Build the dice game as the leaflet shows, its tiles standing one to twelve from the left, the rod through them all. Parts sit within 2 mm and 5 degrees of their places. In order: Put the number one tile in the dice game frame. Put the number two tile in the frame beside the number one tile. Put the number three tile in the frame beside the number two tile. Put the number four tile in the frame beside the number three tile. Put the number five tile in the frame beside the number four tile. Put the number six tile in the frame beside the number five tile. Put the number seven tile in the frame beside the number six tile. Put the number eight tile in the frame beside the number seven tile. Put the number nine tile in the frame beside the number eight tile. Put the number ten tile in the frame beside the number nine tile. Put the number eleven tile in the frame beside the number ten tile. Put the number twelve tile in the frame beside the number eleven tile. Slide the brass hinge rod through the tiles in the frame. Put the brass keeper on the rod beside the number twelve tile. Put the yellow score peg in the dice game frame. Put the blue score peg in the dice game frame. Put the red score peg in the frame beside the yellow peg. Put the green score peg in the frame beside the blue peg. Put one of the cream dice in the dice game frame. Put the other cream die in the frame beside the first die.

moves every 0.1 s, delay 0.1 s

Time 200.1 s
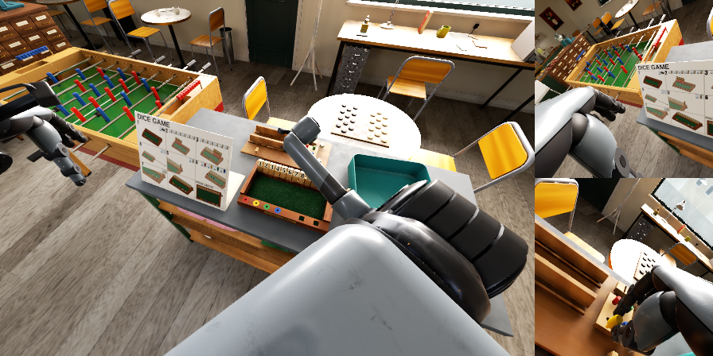C554 R532649395501600508536493593002t517532623i524556625m506545565r487542558e563619287 L407571309501600499556499417096t517513622i529394623m506393625r482393621e375556217 E466554

R467492461499494500500t502508498
R467494461499494500500
R467497461499495500500
R467500460500495500500
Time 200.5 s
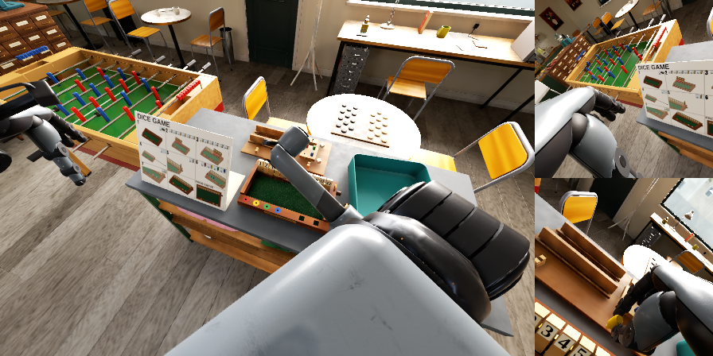C554 R520645380500600507530493595001t516532623i524556625m506545564r486543557e563621280 L407571309501600499556499417096t517513622i529394623m506393625r482393621e375556217 E466554

R466503460500494500500e498503481
R467505460499494500500e498502483
R468507461499495500500e496503483
R468509462499495500500e495503483
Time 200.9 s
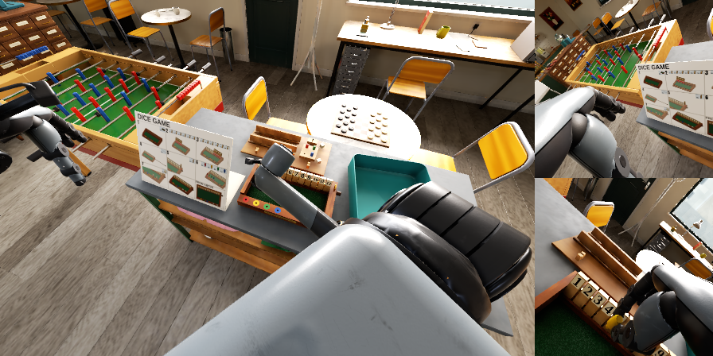C554 R504646360500600507521493598001t516532623i524556625m506545564r486543557e561623270 L407571309501600499556499417096t517513622i529394623m506393625r482393621e375556217 E466554

R468510462500495500500t502507498i499493497e496502484
R470514464500495500500t502506499i499494498e497501485
R475520469499495501500t502503500i500497499m500500501r500499501e498501487
R483523479499497501500t502503499m500499502r500499502
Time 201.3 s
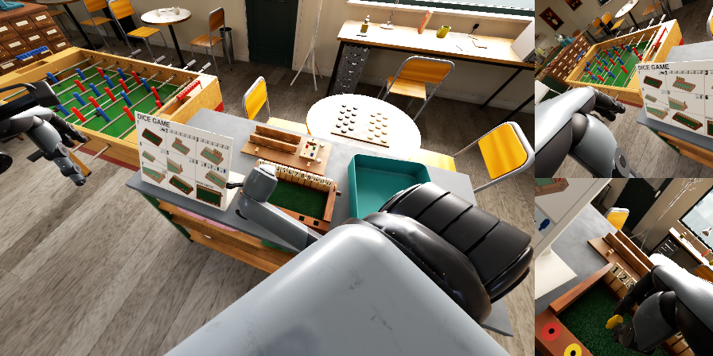C554 R492651346500600508514493599002t516532623i524556625m506545564r486543557e560624265 L407571309500600499556499417096t517513622i529394623m506393625r482393621e375556217 E466554

R492522490m500499503r500499503
R498516498500499500500t501504499m500499503
R500507500
hold
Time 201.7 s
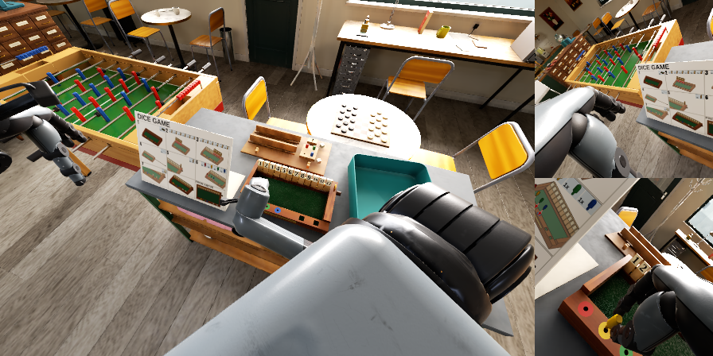C554 R487660340499600507511493599002t517532623i524556625m506544567r487542560e560624262 L407571309501600499556499417096t517513622i529394623m506393625r482393621e375556217 E466554

hold
hold
hold
R503500501497500501500
